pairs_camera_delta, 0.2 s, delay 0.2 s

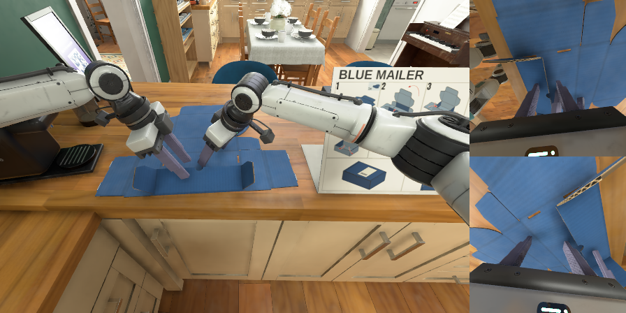R -66 -10 588, -38 43 82, -59 57 -57, 84. L -136 26 526, 34 62 71, -6 -74 67, 45. Base. Head 0 45. Camera 426, 0 -71 -70

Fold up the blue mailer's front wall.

R: position x=+6 y=+19 z=+14 rotation rx=-1.6 ry=+1.2 rz=-1.9 grip=+1 | L: position x=-20 y=+31 z=-41 rotation rx=-2.0 ry=-2.3 rz=+2.2 grip=-1 | base forward=+0 left=+0 turn_left=+0.0
